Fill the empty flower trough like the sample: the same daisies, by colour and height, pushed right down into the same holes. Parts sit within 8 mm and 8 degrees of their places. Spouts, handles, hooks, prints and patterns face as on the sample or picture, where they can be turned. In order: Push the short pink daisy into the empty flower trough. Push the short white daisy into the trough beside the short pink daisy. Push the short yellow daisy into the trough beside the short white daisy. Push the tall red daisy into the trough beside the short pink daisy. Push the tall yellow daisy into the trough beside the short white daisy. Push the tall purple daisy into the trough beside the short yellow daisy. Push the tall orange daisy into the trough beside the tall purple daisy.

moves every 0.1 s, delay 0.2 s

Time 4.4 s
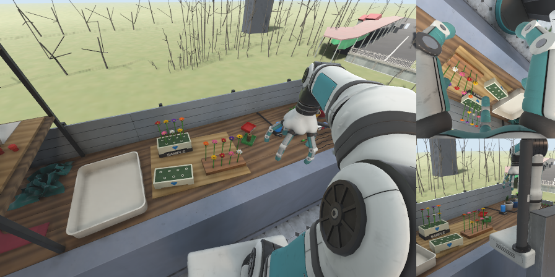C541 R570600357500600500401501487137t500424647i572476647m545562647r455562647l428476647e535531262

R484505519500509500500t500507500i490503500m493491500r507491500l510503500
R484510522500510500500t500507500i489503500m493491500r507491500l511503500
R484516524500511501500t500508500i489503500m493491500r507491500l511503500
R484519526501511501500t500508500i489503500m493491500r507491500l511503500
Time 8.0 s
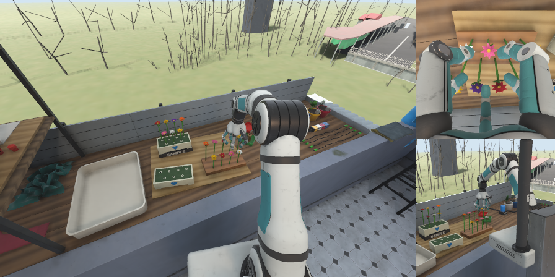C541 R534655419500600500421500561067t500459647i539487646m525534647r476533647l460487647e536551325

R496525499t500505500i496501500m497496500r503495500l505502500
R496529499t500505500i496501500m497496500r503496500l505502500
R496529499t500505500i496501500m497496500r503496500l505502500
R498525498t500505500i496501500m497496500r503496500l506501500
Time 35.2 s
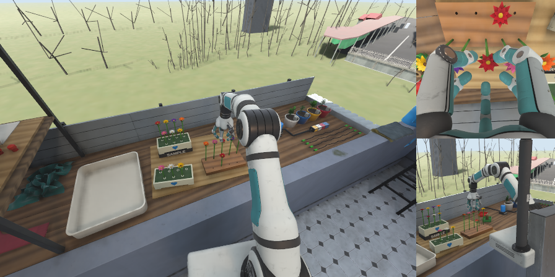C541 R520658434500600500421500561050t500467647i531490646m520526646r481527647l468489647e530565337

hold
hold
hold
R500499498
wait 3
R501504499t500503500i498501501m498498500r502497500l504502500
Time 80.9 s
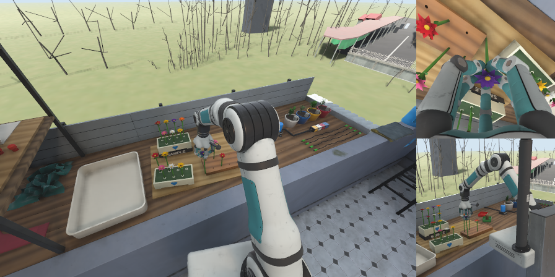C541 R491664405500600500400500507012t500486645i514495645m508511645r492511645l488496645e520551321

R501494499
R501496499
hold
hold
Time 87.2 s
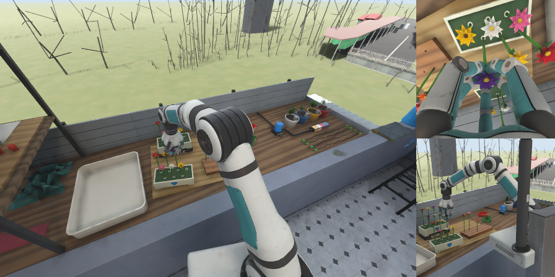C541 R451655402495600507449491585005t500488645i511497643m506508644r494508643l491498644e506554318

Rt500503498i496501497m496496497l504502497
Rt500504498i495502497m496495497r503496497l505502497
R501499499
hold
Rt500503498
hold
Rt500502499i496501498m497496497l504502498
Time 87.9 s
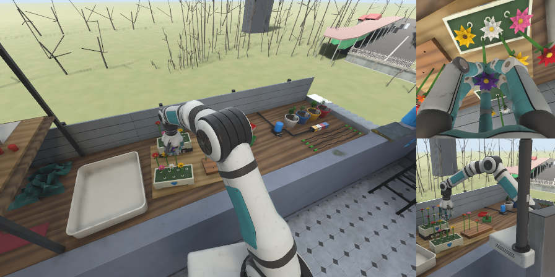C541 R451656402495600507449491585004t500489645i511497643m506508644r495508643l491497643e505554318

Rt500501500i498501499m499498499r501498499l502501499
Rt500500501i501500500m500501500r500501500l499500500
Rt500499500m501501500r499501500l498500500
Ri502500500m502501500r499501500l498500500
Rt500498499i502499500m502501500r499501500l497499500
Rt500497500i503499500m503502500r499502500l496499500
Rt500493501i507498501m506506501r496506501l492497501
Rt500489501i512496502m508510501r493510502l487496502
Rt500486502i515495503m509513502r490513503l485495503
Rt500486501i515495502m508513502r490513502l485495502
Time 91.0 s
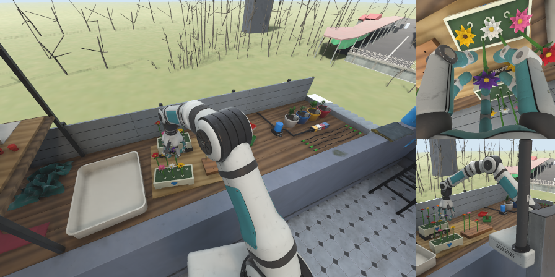C541 R451655402495600506449492585050t500467646i531490647m519526646r481526647l468490647e506554318

R501481500497500498500
R500482499497500498500
R501484499497500498500
R501489499
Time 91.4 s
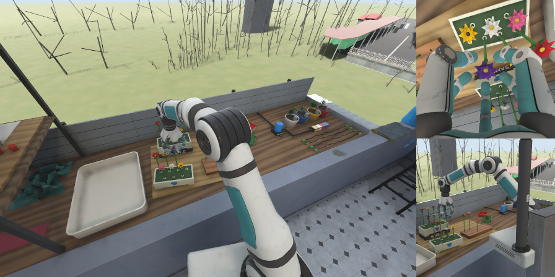C541 R451649402498600503448497586050t500467646i531490647m519526646r481526647l468490647e505554319

R501494499
hold
hold
hold
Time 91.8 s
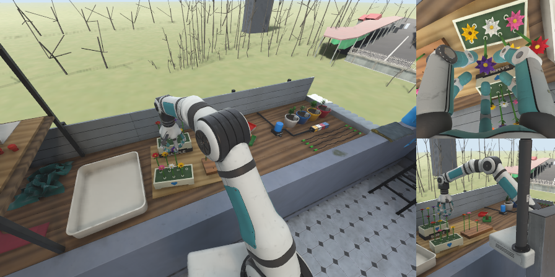C541 R451646402500600500448500586050t500467646i531490647m519526646r481526647l468490647e505555319

R502504499t500502500i497501500m498498500r502498500l503501500
R502508499t500505500i495502500m497496500r503496500l505501500
R501508498i494502500
R501505499500500500500t500505500i494502500m497496500r503496500l505502500
R501502499t500505500i494502500m497496500r503496500l505502500
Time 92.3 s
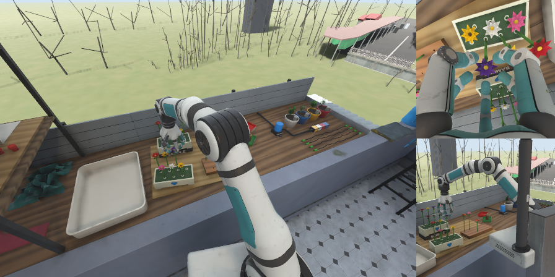C541 R451648401500600500448500586044t500470646i528491647m518524647r482524647l471491647e505555319

Rt500505500i494502500m497496500r503496500l505502500
Rt500505500i497501500m497496500r503496500l506502500
Rt500499500i499500499m499498500r500500499l501500499
Rt500503498i493502496m497496497r504495497l506502497
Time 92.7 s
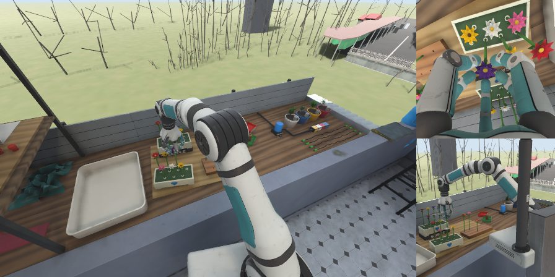C541 R451650401500600500448500586035t500475647i524493648m515520647r485521647l476492648e504556320

Rt500507497i488503494m494492495r506491495l510503495
Rt500510496i485504493m493490494r508488494l513504494
hold
Rt500508496m494492495l512504494
hold
Rm495493496
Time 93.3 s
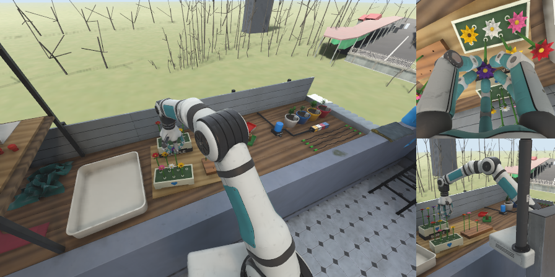C541 R451650401500600500448500586030t500477646i522493646m513517645r486520646l478493646e504556320

hold
hold
R501498499
hold
Rm496495497r507489494
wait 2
R502502499
R502507499
R502514499
R501519499
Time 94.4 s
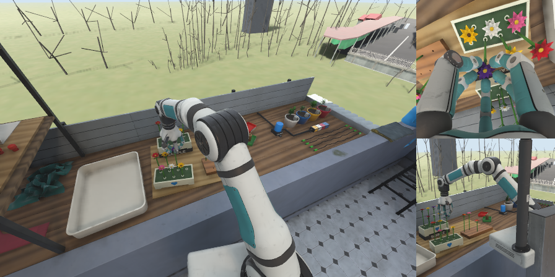C541 R451650402500600500448500586028t500478646i522494646m512516645r486520646l478493646e504556320

R501519499
R502516499
R502510498
hold
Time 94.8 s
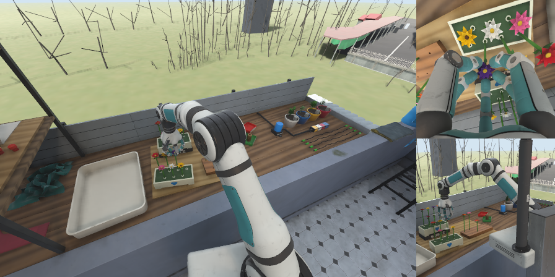C541 R450656402500600500448500586028t500478645i522494646m512516645r486519646l478493646e503558321

Ri487502495m498496498r506489495
hold
R502503499t500505498i490502496m498497498r504491496l508502496
Rt500502500i497501499m499499500r502497499l503501499
R502502499t500499500i501500500m500501500r500501500l499500500
R502501498
Rm501501500r499500500l499500500
R502499499t500499500i501499500r499500500
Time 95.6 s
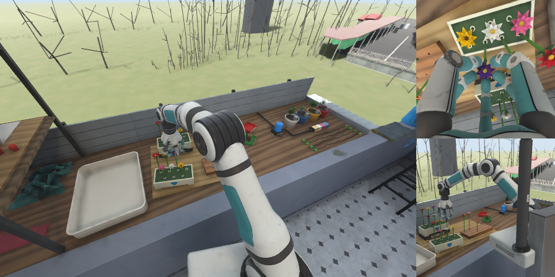C541 R451657402500600500448500586031t500476646i523494647m512518645r485521646l477493646e503558322

R501496499t500497500i503499500m502502500r498502500l498499500
R501492498t500492500i508497500m505507500r495506500l493498500
R501487498t500491501i508497500m506508501r495506500l492497500
R504484499500498500500t500494501i506497500r497504500l494498500
R508484502500496500500
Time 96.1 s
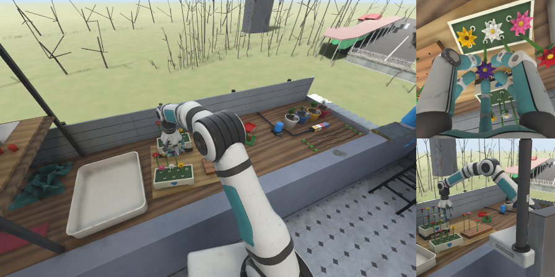C541 R451656402500600500448500586037t500473646i526493647m514520645r484523646l474492646e503558321

R516487508500492500500
R524491513500489500500
R531496517500486500500
R535499520500485500500
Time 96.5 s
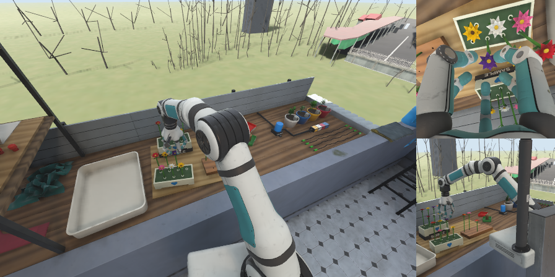C541 R454650403500600500443500582050t500467647i532490647m519526646r481527646l469490646e505556321

R538502522500484500500
R540504523500483500500
R541506523500484500500
R540507523500485500500
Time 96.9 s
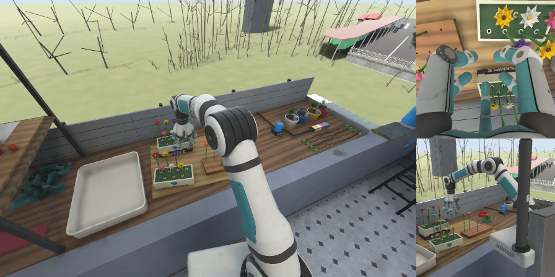C541 R467649412500600500427500568050t500467647i532490647m519526646r481527646l468490646e511556324

R537507521501487500500
R534509517501490500500
R527508513500494500500
R521509510
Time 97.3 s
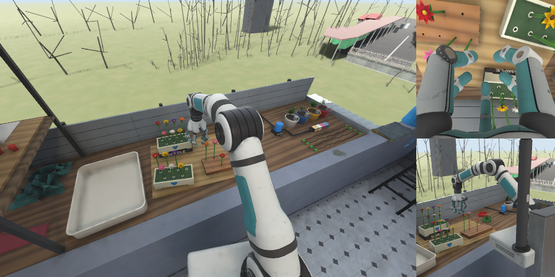C541 R484653422500600500413500550050t500467647i532490647m519526646r481527646l468490646e516560329

R513508505
R507506501
R503503499
R502501499
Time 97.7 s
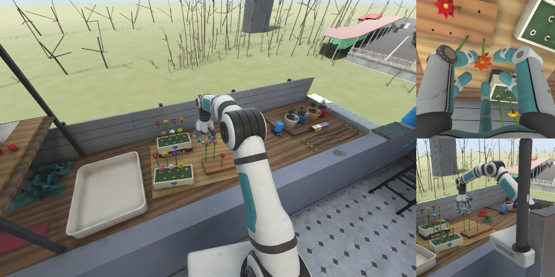C541 R492657426499600499411500545050t500467647i532490647m519526646r481527646l468490646e519563333

hold
hold
R501504499t500502500i498501500m499499500r501499500l501500500
R501509499t500506500i495502500m497496500r503496500l504501500
R501509499
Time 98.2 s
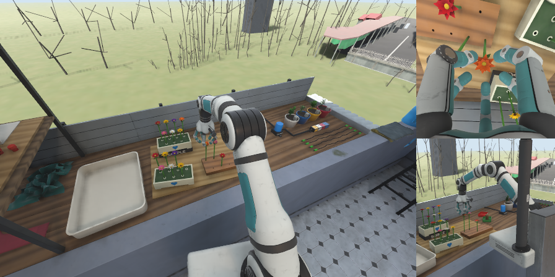C541 R493658426500600500411500545050t500467647i532490647m519526646r481527646l468490646e519563333

R501505499t500506500i495502500m497496500r503496500l504501500
R501502499t500505500i495501500m497496500r503496500l504501500
Rt500505500i495501500m497496500r503496500l504501500
Rt500505500i495501500m497496500r503496500l504501500
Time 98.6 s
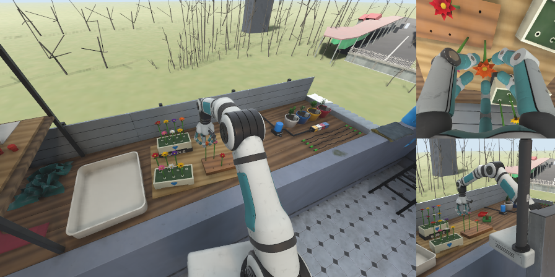C541 R493662426500600499411500545040t500473647i527491647m517523646r483523646l472491646e519564334

R502498499t500501500i495502500m500499500r500500499l504502500
R502493499t500500499i499500499m500500499r500500499l504502500
R502487499t500505497i495502497m497495497r504495497l504501498
R502481499501502500500t500508496i491503495m494491495r507491496l508502496
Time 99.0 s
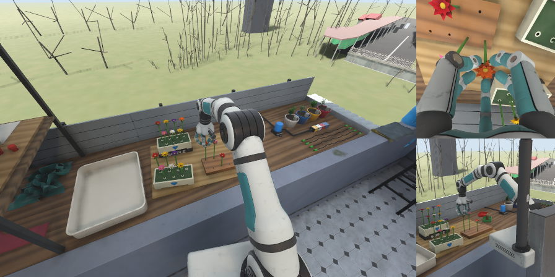C541 R493662427500600500411500545034t500476648i523492647m515521647r485521647l475492647e519564334

R501479498501504500500t500511496i487504494m491488494r508488495l512504494
R497478495500508500500i487504494
R492478492499511500500t500509496
R486481488500514500500r507490494
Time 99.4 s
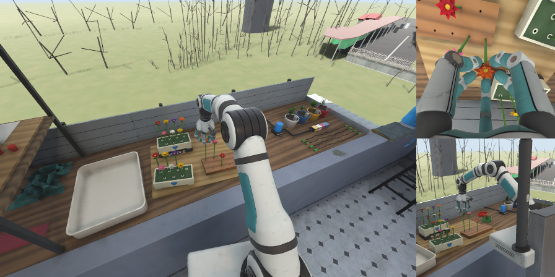C541 R493655426500600500412500548031t500478646i522493646m514519646r486520646l477492646e520562332

R481483483500516500500
R476485479500516500500
R473488477500516500500
R472491476500516500500
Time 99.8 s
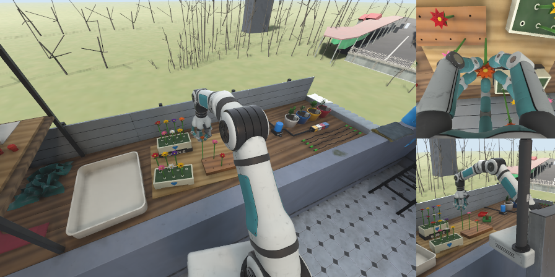C541 R487647422500600500423500564028t500479646i521493646m513519646r486519646l477492646e518558328

R472492476500515501500
R473495477499513501500
R475497479500510500500
R479500481500506500500
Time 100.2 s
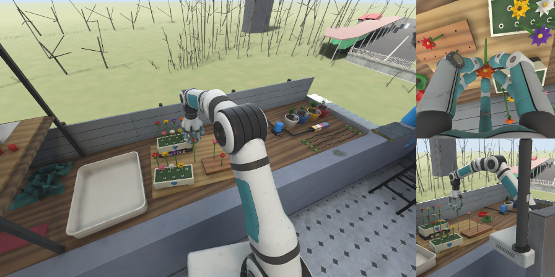C541 R475643412500600500440500580027t500480646i521493646m513518646r486518646l477492646e514553322

R483501485
R491503490
R496505495
R500503498
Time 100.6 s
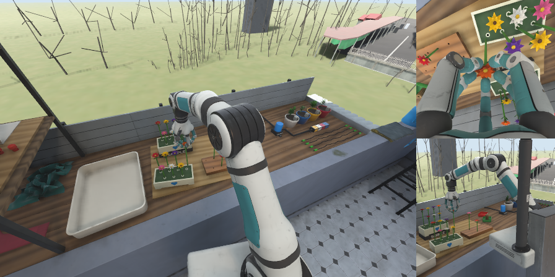C541 R465643405500600500449500586027t500480646i521493646m513518646r486518646l477492646e511551318

hold
hold
R502503499t500506497m495491495l511505494
R502507499
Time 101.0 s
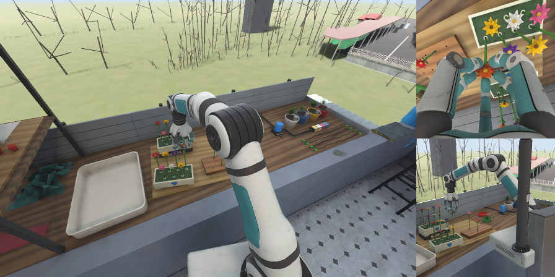C541 R464645404500600500448500586027t500480646i521493646m513518646r486518646l477492646e511552318

R502510500
R502510499m494491495r506490495l510504495
R502507499
hold
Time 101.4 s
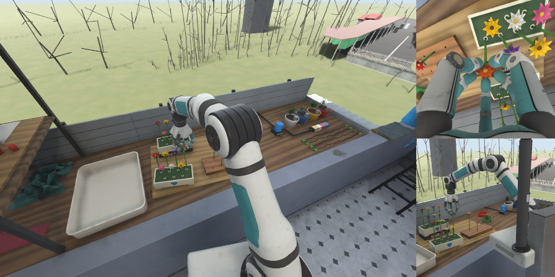C541 R464648404500600500448500586027t500480646i521492646m513518646r487518646l477493646e510552319

hold
R501508499
R500514498
R500518498500500499500
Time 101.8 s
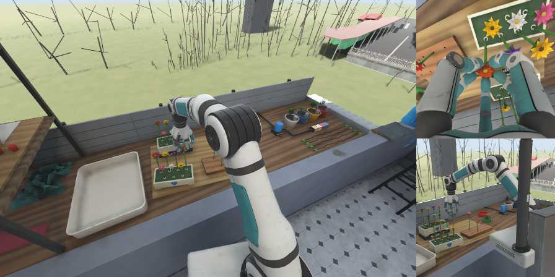C541 R464649404500600500448500586027t500480646i521492646m513518646r487518646l477493646e510553319

R501519498i489504495l509504496
R501517498
R502514498
R502510498
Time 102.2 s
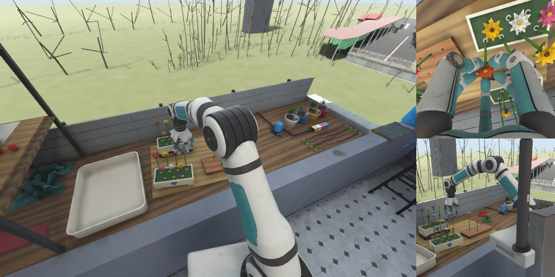C541 R463655404500600501448500586026t500480645i521492646m513517646r487518645l477492645e509554321

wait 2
R502503498t500504498i492503496m495494496r505493496l507503497
R502502498t500501499i497501499m498498499r502498499l502501499
Rt500499500i501500500m501500500r500501500l499500500
R501501498
R501499498t500499500i501500500m501500500r499500500
R501497498i501500500m500501500r499500500l499500500
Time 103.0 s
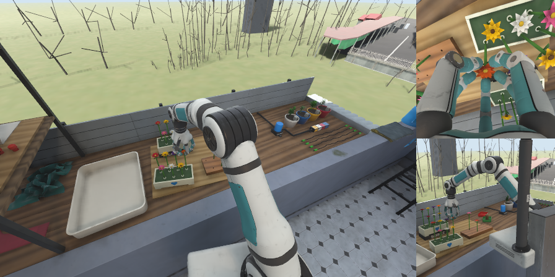C541 R463657404500600500448500586029t500479646i522492646m514519646r486519646l476492646e509555321

R502493498t500497500i503499500m501502500r498502500l497499500
R502487499t500492500i507498500m504506500r496506500l492498500
R502479499t500489500i508498500m505507500r495507500l492497500
R503473498t500492501l494498501
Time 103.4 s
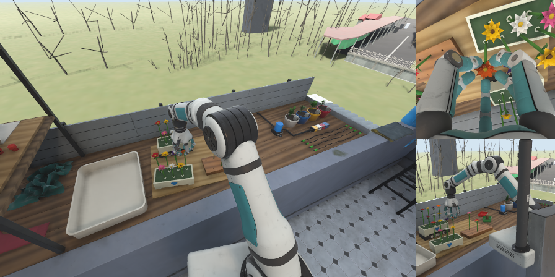C541 R464655403501600500448500586033t500476646i524491646m515520646r485520646l474491646e509554320

R507468496l498499501
R512466494l500500501
R518466491
R524468488
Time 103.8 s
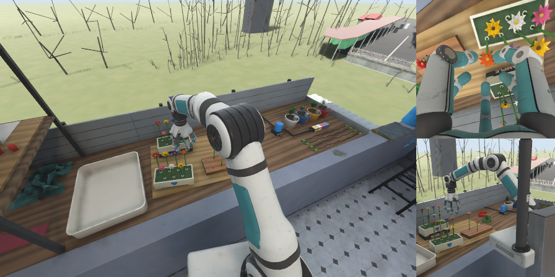C541 R465644403500600500448500586050t500467647i531490646m519526646r480527646l467489647e511551317

R530473486
R531479485
R529485485
R525489487
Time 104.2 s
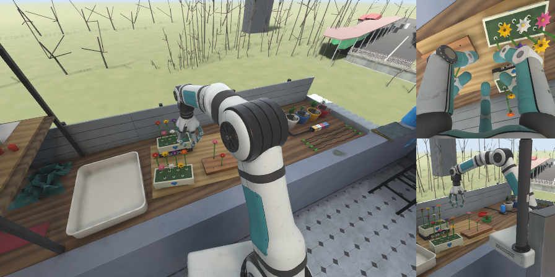C541 R475632398500600501448500586050t500467647i531490646m519527646r480527646l468489647e517544310

R518493491
R511496495
R506498497
hold
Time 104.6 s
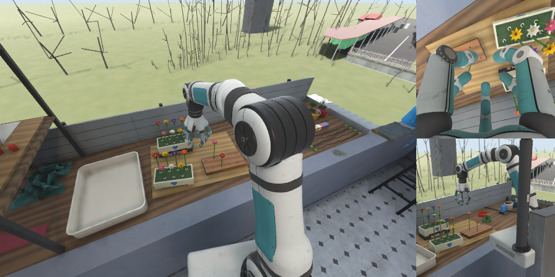C541 R484628394500600500448500586050t500467647i531490646m519527646r480527646l468489647e523539303

hold
hold
hold
hold
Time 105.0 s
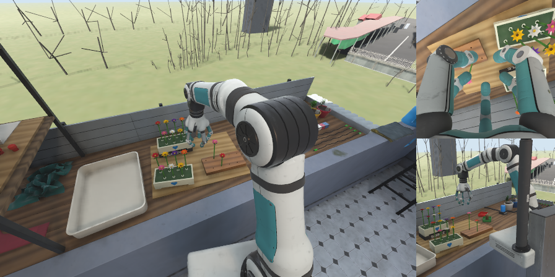C541 R485628393500600500448500586050t500467647i531490646m519527646r480527646l468489647e523539302

hold
hold
hold
hold
